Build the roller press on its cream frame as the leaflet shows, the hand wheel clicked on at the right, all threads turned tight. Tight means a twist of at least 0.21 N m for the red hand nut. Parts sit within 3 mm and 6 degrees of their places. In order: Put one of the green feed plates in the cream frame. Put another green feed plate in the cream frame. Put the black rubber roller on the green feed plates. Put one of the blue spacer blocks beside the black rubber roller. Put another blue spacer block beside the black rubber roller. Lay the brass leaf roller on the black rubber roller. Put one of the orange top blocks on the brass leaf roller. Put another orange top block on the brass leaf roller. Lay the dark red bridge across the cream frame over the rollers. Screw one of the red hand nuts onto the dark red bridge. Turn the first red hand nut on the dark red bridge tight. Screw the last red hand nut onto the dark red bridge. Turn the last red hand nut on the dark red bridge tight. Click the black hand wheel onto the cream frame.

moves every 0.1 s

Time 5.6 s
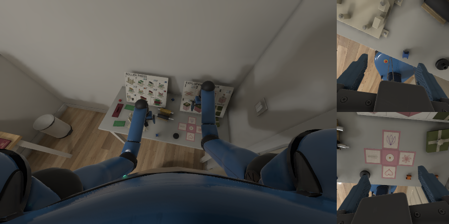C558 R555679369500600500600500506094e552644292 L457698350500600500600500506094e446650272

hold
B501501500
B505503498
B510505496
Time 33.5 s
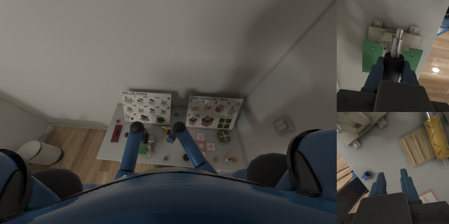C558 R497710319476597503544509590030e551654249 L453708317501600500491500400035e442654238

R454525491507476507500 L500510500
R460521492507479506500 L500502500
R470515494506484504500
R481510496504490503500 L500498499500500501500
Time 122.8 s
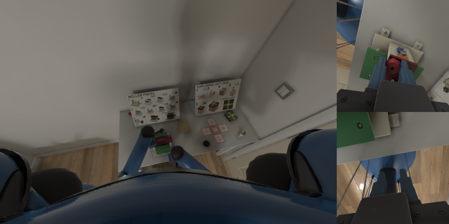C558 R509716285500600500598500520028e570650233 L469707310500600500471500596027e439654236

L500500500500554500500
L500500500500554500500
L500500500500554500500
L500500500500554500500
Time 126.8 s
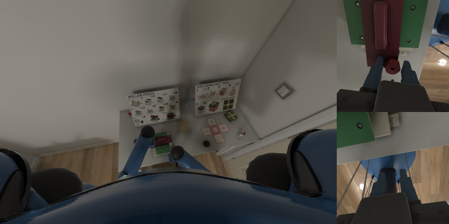C558 R509716285500600500598500520028e570650233 L469707310500600500517500401037e440654236

L500500500500445500500
L500500500500446500500
L500500500500446500500
L500499500500445500500
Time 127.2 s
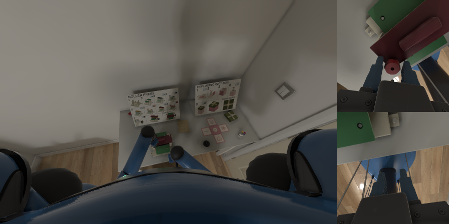C558 R509716285500600500598500520028e570650233 L469707310500600500585500447037e440654236

L500499500500446500500
L500500500500446500500
L500500500500445500500
L500500500500445500500
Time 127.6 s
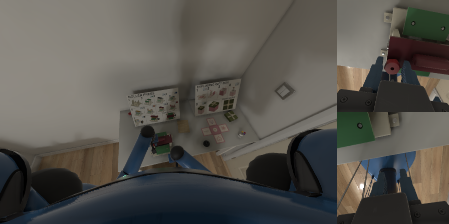C558 R509716285500600500598500520028e570650233 L469707310500600500596500527037e440654236

L500500500500446500500
L500500500500446500500
L500500499500446500500
L500500499500446500500
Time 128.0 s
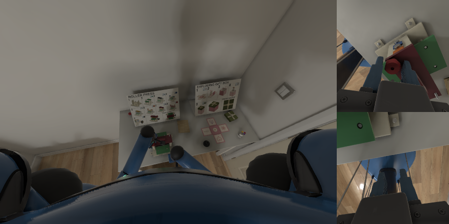C558 R509716285500600500598500520028e570650233 L469707310500600500545500589037e440654236

L500499500500446501500
L500499500500446501500
L500500500501445500500
L500500500501445500500
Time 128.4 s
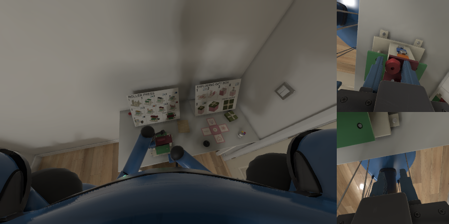C558 R509716285500600500598500520028e570650233 L469707310500600500463500593037e439654236

L500500500500446500500
L500500500500450500500
L500500500500469500500
L500500500500489500500
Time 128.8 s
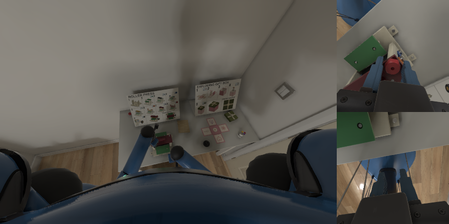C558 R509716285500600500598500520028e570650233 L469707310500600500418500557037e440654236

hold
L500499500500500500463
hold
hold
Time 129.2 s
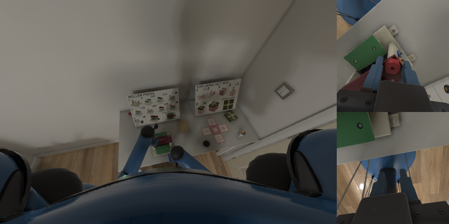C558 R509716285500600500598500520028e570650233 L469707310500600500418500557037e440654236

hold
hold
hold
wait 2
L500500500500523500500
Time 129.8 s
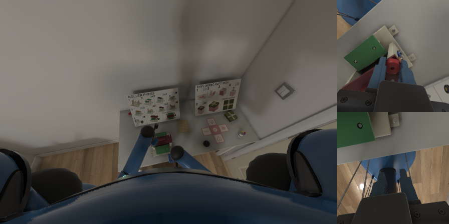C558 R509716285500600500598500520028e570650233 L469707310500600500418500557027e440654236

L500500500500547500500
L500500500500554500500
L500500500500554500500
L500500500500555500500
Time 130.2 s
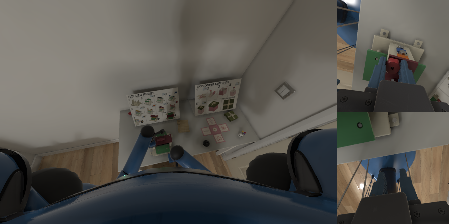C558 R509716285500600500598500520028e570650233 L469707310500600500480500598027e440654236

L500500500500555500500
L500500500500554500500
L500500500500554500500
L500500500500555500500
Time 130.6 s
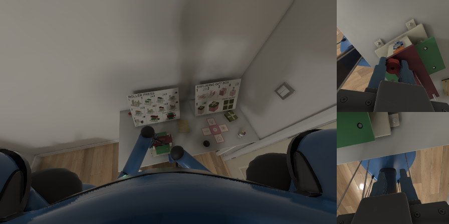C558 R509716285500600500598500520028e570650233 L469707310500600500559500581027e439654236

L500500500500555500500
L500500500499554500500
L500500500499554500500
L500500500500555500500
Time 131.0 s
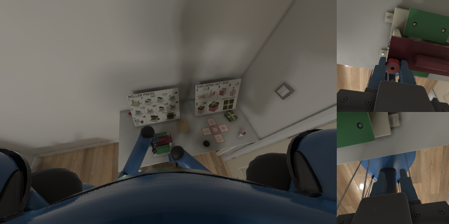C558 R509716285500600500598500520028e570650233 L469707310500600500599500510027e439654236

L500500500500555500500
L500500500500554500500
L500500500500554500500
L500500500500554500500
